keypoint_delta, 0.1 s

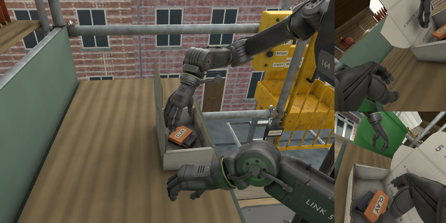R 54 445 613, 0 100 -7, -61 -5 -79, 81, tips 12 -12 103, 18 91 104, 3 91 105, -11 91 102, -24 89 85. L 48 462 354, -20 98 6, 94 21 -28, 26, tips 13 -20 104, 18 -59 105, 3 -59 105, -10 -59 102, -23 -61 91. Base. Camera 559, 1 56 83, 100 -1 0

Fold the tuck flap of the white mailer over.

R528481514490508479463490507t500500500i500500500m500500500r500500500l500500500 L500500500496499501505501499t500500500i500500500m500501500l500501500 B500500500
